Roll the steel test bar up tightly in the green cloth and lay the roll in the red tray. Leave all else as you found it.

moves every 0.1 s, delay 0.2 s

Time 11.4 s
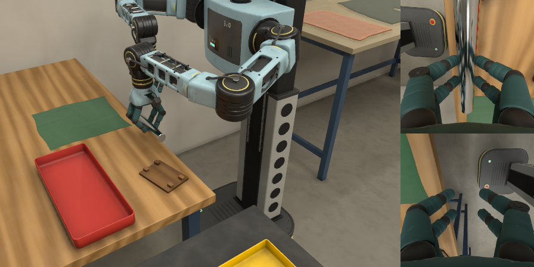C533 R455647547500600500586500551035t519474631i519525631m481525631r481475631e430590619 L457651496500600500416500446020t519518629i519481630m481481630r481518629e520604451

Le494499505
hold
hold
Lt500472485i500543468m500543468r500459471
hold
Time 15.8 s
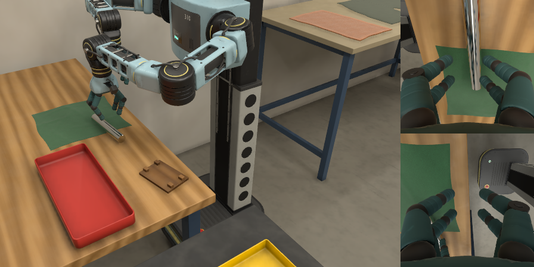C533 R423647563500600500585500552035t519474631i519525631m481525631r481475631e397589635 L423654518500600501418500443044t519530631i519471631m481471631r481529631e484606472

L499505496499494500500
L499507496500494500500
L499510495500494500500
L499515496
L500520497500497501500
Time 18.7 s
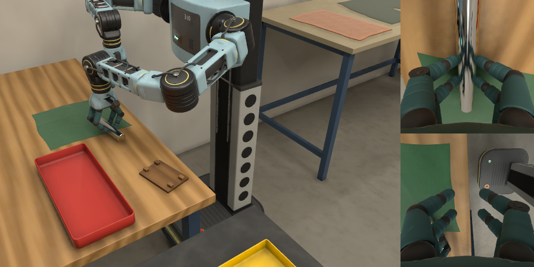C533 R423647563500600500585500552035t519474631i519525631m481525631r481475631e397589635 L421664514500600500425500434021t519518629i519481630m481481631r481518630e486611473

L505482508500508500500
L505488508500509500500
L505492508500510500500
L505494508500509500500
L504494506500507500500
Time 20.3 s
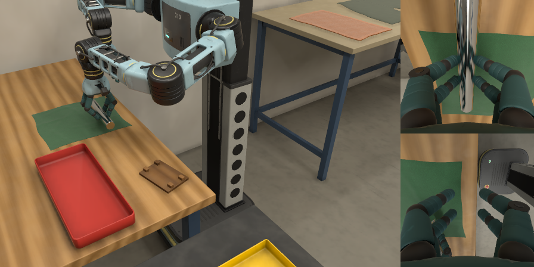C533 R411647568500600500585500553035t519474631i519525631m481525631r481475631e387590640 L412657524500600501415500447021t519518629i519481630m481481631r481518630e475608478

B519467504
R506498498 B511481502
hold
hold
hold
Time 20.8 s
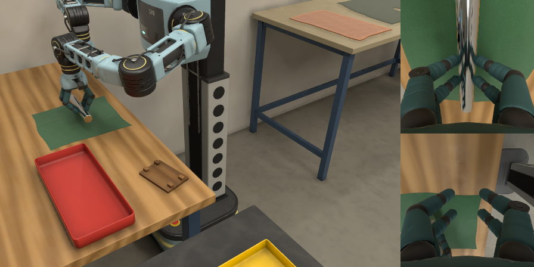C533 R393647577501600500584500554035t519474631i519525631m481525631r481475631e366589648 L394657533500600500416500446021t519518629i519481630m481481631r481518630e458608488

hold
hold
hold
hold
hold
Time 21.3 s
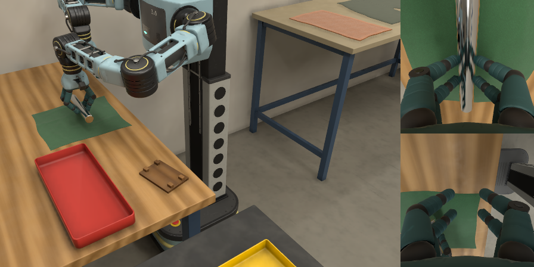C533 R394647577500600500584500554035t519474631i519525631m481525631r481475631e366589648 L395657532500600500416500446021t519518629i519481630m481481631r481518630e458608488

hold
hold
hold
L501501501
L501506502
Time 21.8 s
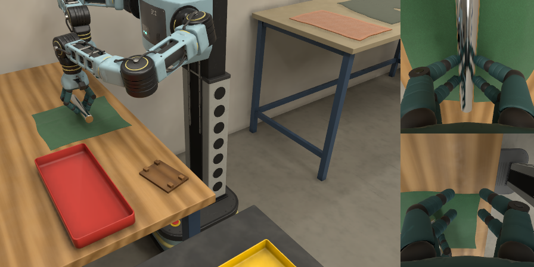C533 R394647577500600500584500554035t519474631i519525631m481525631r481475631e366589648 L395657532500600500416500446021t519518629i519481630m481481631r481518630e458608488

L501514503
L501519503
L501519502
L501514501
L501507501500501500500
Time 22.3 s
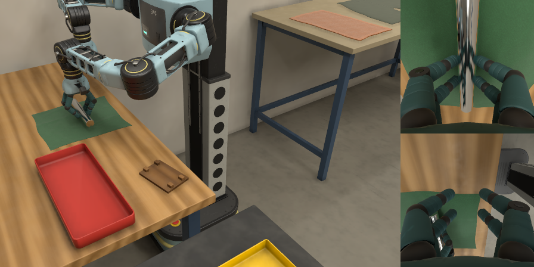C533 R394647577500600500584500554035t519474631i519525631m481525631r481475631e366589648 L395663533500600500416500446021t519518629i519481630m481481631r481518630e458610488

hold
hold
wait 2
L501501500t500486494i500526487m500526487r500476488
Lt500501500i500501500m500501500r500501500
Lt500502500i500498500m500498500r500502500
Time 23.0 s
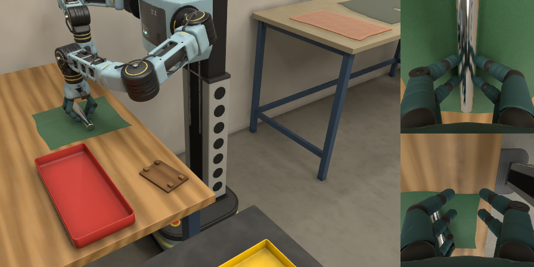C533 R394647577500600500584500554035t519474631i519525631m481525631r481475631e366589648 L395666533500600500416500446021t519518629i519481630m481481630r481518630e458611489

Lt500503500i500496500m500496500r500503500
Lt500505500i500494500m500493500r500505500
Lt500507501i500494500m500493500r500507500
Lt500504501m500496500
Lt500502501r500503500
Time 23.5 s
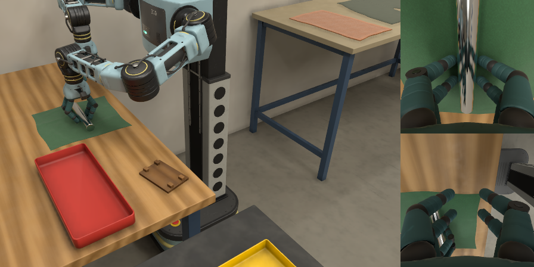C533 R394647577500600500584500554035t519474631i519525631m481525631r481475631e366590648 L395666533500600500416500446032t519524630i519476631m481475631r481524630e458612489

Lr500501501
hold
R502500499 L501496500
R503502497 L501489500
R505504494 L505481494
R507507491 L512475483
R510511486 L522474471
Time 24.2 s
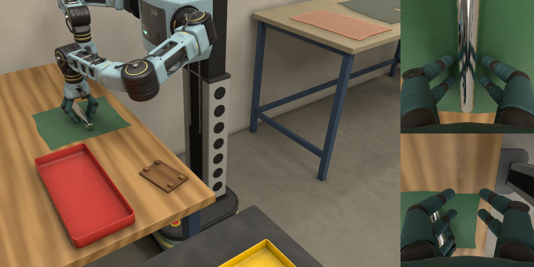C533 R394647577500600500584500554035t519474631i519525631m481525631r481475631e366590648 L395665533500600500416500446038t519527631i519473631m481473631r481528631e458611489

R513515481 L533476461
R516517477 L544482467
R517518476 L554489486
R515518479 L558498505
R511519485 L556508516
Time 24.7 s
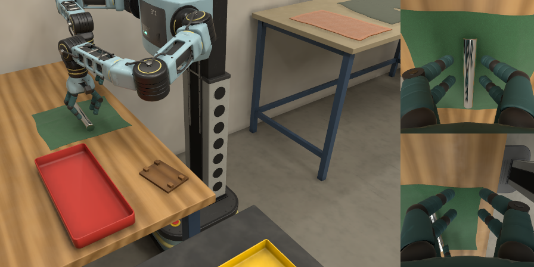C533 R398653569500600500584500554035t519474631i519525631m481525631r481475631e366593637 L406655521499600500416500446039t519527631i519473631m481473631r481528631e473607479

R507517491 L545515517e525504493
R504513496 L530519513
R502508499 L516516508500500499500
R500504500500501500500
hold
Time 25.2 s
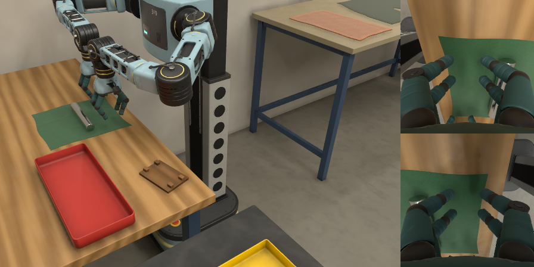C533 R402660564500600500584500554035t519474631i519525631m481525631r481475631e366596631 L424658526499600500416499446039t519527631i519473631m481473631r481528631e482608476

hold
R501500501 L501500501
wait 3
L500500501
hold
hold
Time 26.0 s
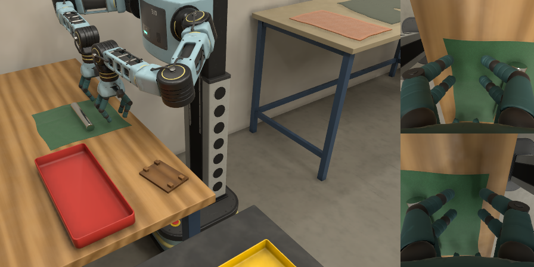C533 R402661564500600500584500554035t519474631i519525631m481525631r481475631e366596631 L426661527500600500416500446039t519527631i519473631m481473631r481528631e483609476

R501504501 L500505501t500498500i500503500m500504500r500495499
R501509501 L501509501t500491498i500514497m500515497r500484496
R501512500 L501513501t500496499i500506499m500506499r500493498
R500512500 L501513501t500501501i500498501m500497501r500503501
R500511500 L500512500
R501510501 L501510500t500503501
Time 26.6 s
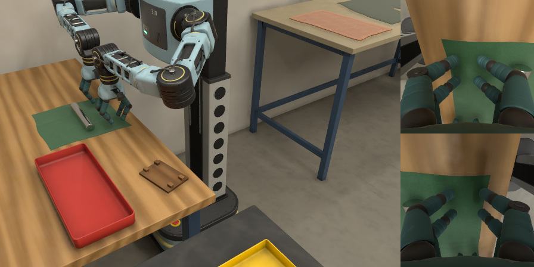C533 R402664564500600500584500554035t519474631i519525631m481525631r481475631e366597630 L426664527500600500416500446025t519522630i519480629m481481630r481518629e483610476

L501506501
R501503501 L501503501
Lm500498500
Li500498500
Ri500501500m500501500 Lm500497500r500502500
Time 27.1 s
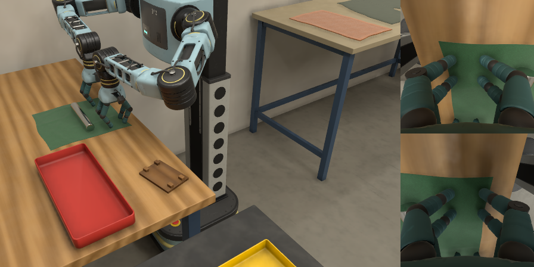C533 R402666564500600500584500554035t519474631i519525631m481525631r481474631e367599630 L426667527500600500416500446033t519525631i519476630m481476630r481525631e483611476

Li500497501m500497501
R500502500t500505500i500495500m500495500r500505500 L500503500t500496500i500503501m500503501r500496500
R499502500 L499503500
R498502499t500505500r500505500 L498503499t500496500i500504500m500504500
R497502498t500505500i500495500m500495500r500505500 L496503498t500495500i500505500m500505500r500496500
R496502498t500505500i500496500m500495500r500505500 L496503497m500505500r500496500
R496502498t500505500i500496500r500505500 L496503497t500496500i500504500r500496500
R496502498t500505500i500496500m500496500r500505500 L496503498t500496500i500504500m500504500r500496500
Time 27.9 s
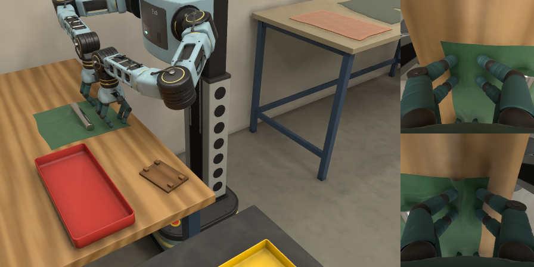C533 R402666563500600500584500554024t519480631i519520631m481520631r481478631e367599630 L425666526500600500416500446026t519520631i519479631m481479631r481520631e483611477

R497502498t500505500i500496500m500496500r500505500 L496503498t500496500i500504500m500504500r500496500
R497502498t500505500i500496500m500496500r500505500 L496503498t500496501m500504501r500496501
R497502499t500505500i500496500m500496500r500504500 L496503498t500497501i500503501m500504501r500497501
R497502499t500505500i500496500m500496500r500504500 L497503498t500496501i500503501m500504501r500496501
R497501499t500505500i500496500m500496500r500504500 L497503498t500496500i500504500m500505500r500496500
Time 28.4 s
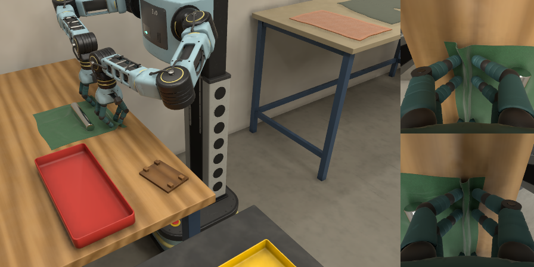C533 R400666562500600500584500554011t519487631i519514631m481514631r481485631e367599630 L423667525500600500416500446013t519513631i519484630m481485631r481514631e482611477

R497501499t500505500i500496500m500496500r500504500 L497502498t500495500i500504500m500505500r500495500
R498500499t500505500i500496500m500496500r500504500 Lt500495500i500504500m500505500r500495500
Rt500505500i500496500m500496500r500504500 L500501500t500496500i500504500m500504500r500496500
Rt500505500i500501500m500496500r500504500 Lt500495500i500504500m500505500r500495500
Rt500501499i500500499m500495500r500505500 Lt500495500i500505500m500501500r500494500
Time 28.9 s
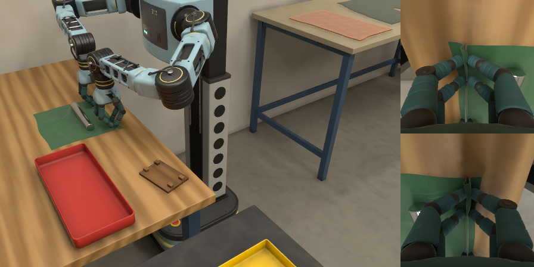C533 R399666561500600500584500554000t518494631i519510631m481508631r481491631e367599630 L422666524500600500416500446000t519506631i519489631m481491631r481507631e482611477

R501501501m500494500r500506500 Lt500499499
Rt500500499m500498499r500505499 Lt500497498i500504498m500504498r500496498
Rt500508497i500491497m500490495r500510495 Lt500490496i500512495m500514495r500488494
Rt500513495i500483493m500482490r500518490 Lt500485493i500519490m500522489r500480489
Rt500517491i500477488m500476485r500524485 Lt500482490i500525487m500527486r500475485
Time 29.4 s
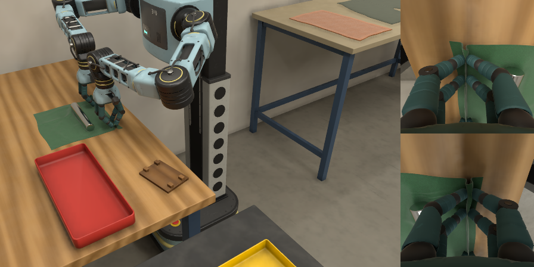C533 R398666561500600500584500554000t518496631i519511631m481508632r481492632e367599630 L422666524500600500416500446000t519505632i519489632m481490632r481505632e482611477

Rt500516491m500476486r500524486
R500500501 L500501500
R499494499e500495498 L498496499
R495486497e499490500 L495488497
R488475493 L488476492
R480468488 L480468488
R472470483 L472470483
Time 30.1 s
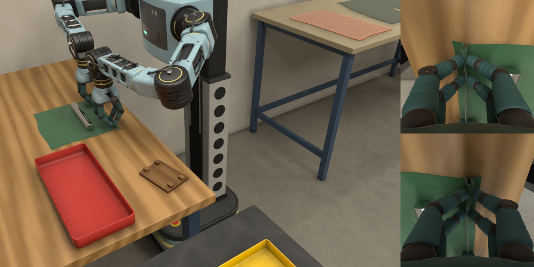C533 R398664561500600500584500554000t518496631i519511631m481507632r481492632e367598630 L421664524500600500416500446000t519505632i519489632m481491632r481506632e482611477

R466478479 L465478479
R463491477 L463491477
R463503477 L463502477
R469512481 L469512480
R476518485 L476517484
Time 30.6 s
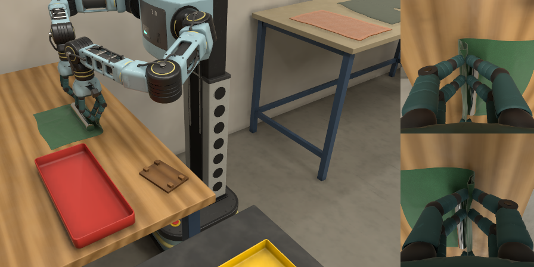C533 R385655553501600500584499554000t518496631i519511631m481507632r481492632e367593627 L408655516500600501416501446000t519505632i519489632m481491632r481506632e475607478

R484518491 L485519490
R491516495e502506493 L492517495
R496511498e501501496 L497511498
Re501500498
hold
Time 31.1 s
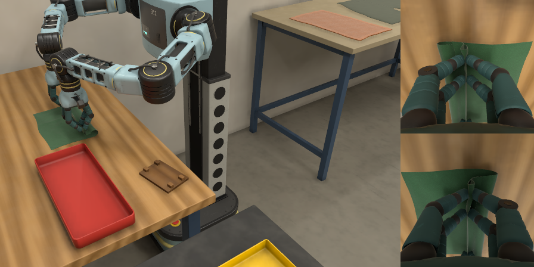C533 R376661547501600501584499554000t518496631i519511631m481507632r481492632e368597623 L400662510500600500416500446000t519505632i519489632m481491632r481506632e470609480

hold
L501501501
hold
R500500501t500512493i500480490m500480488r500521488e500505500 L499500500t500486492i500521489m500522488r500479488e497506501
R498499499t500499498i500493496m500495495r500506495 L497500499t500500497i500507495m500508495r500495495
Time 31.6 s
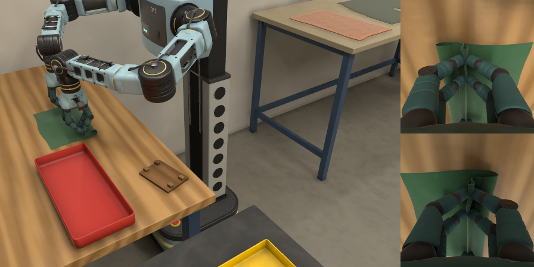C533 R376662547500600500584500554000t518496631i519511631m481507632r481492632e368596622 L399662510500600500416500446000t519505632i519489632m481491632r481506632e470608480

R495498498t500484500i500509500m500512499r500489499 L495499498t500515500i500491499m500490499r500513499
R492496496t500479500i500515500m500518500r500482500 L493496496t500520500i500484500m500483499r500520499
R495490496t500481500i500517501m500519501r500481501 L495489498t500519500i500483501m500482500r500520500
R502481498t500491500i500510500r500489500 L500480503t500509499i500490500m500489500r500512500
R514478503i500504500m500506500r500496500 L509478512t500503500i500496500m500496500r500504500
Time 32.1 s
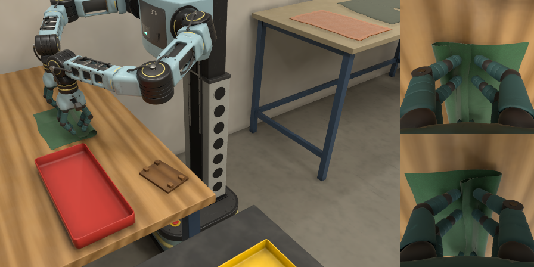C533 R374662546500600500584500554024t518479631i519520631m481518631r481481631e368597622 L397662509500600500416500446024t519521631i519481631m481481631r481519631e469609481

R529484508m500501500 L519484522
R534497511 L524497526
R530509509m500499500 L521509523
R520517506 L514517516
R510521503 L507521508
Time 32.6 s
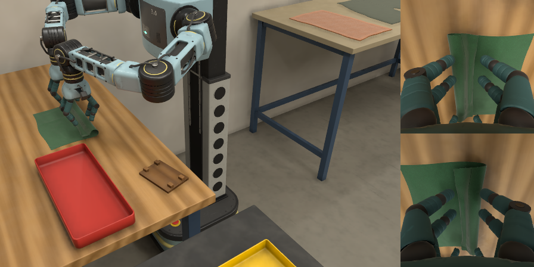C533 R382656548500600500584500554036t518474631i519526631m481527631r481474631e368595623 L403657515499600500416499446036t519526631i519474631m481474631r481526631e470608480

R504520502 L502520504
R501518501 L501519501
R501514501 L501514501
hold
hold
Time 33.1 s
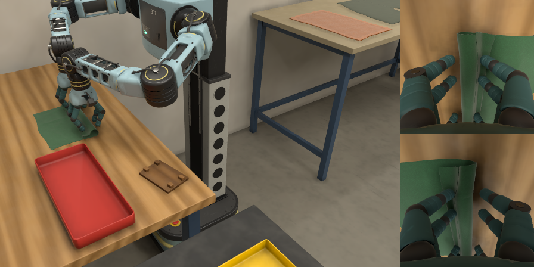C533 R385665548500600500584500554036t518474631i519526631m481526631r481473631e368599622 L405665518500600500416500446036t519526631i519474631m481474631r481526631e472612480

Rr500501500
Rt500501500
hold
R500499501t501494500i500507500m500506500r500495500 L501499501t500506500i500494500m500494500r500506500
R500493501t501479499i500519500m500518500r500480499e499493501 L501493501t500508500i500492500m500492500r500508500
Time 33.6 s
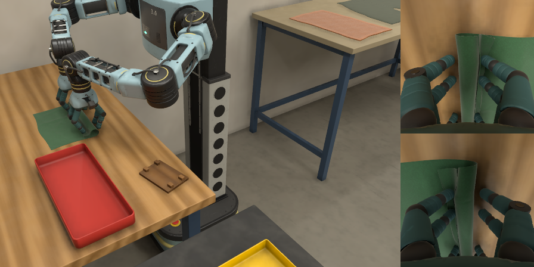C533 R386666548500600500584500554036t518474631i519526631m481526631r481473631e368600622 L405666518500600500416500446036t519526631i519474631m481474631r481526631e472612480

R500484501t500477499i500521500m500521500r500476499 L501485501e497492499
R501470501500499501500t500485500r500484500 L500472500
R501459500500498502500t500495500i500508500 L500462497t500501500
R502462498501494507500 L501459484
R504472496503490511500 L501462468r500501500
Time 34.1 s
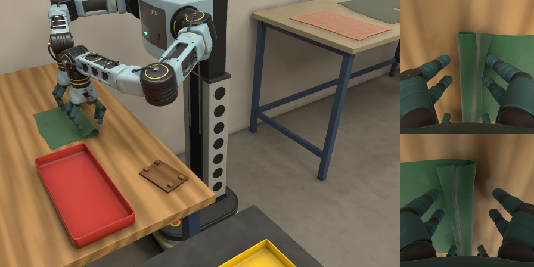C533 R385658548499600500584501554080t519451631i519547631m481547631r481452631e368595623 L405659517500600500416500446051t519534631i519467631m481467631r481533631e472609480

R505485493504486515500 L499471453
R505493492504485517500 L495478445
R504497492504484518500 L486485447
R504498493504484518500 L477489455
R504498494504484518500 L475493469
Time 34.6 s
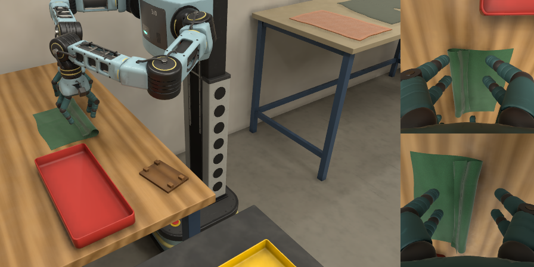C533 R386651546482598502573512567080t519451631i519548631m481548631r481451631e370590618 L404647502500600501416500446051t519534631i519467631m481467631r481534631e475604477

R504498495504484517500 L479495480
R505498494504484517500 L488498490
R505498494504484517500
R505498494504484518500 L499499500
R505498494504484518500
